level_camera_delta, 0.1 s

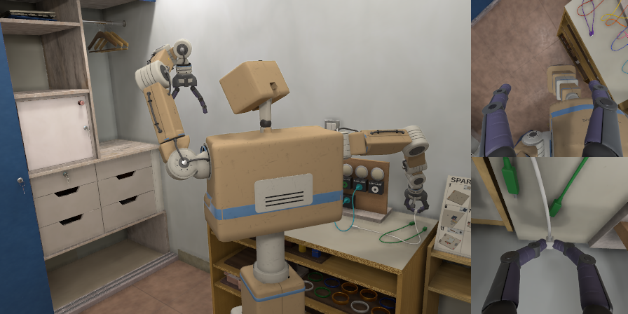R 808 678 1609, 28 85 44, -82 -3 58, 6, tips 0 -11 145, 0 12 145. L -198 153 1431, -4 99 15, 95 -1 30, 126, tips 0 75 146, 0 -74 147. Base. Camera 741, -1 23 97, 100 5 0

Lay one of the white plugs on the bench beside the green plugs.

R535522499503526493494t500524486i500465478 L500500500500500500500
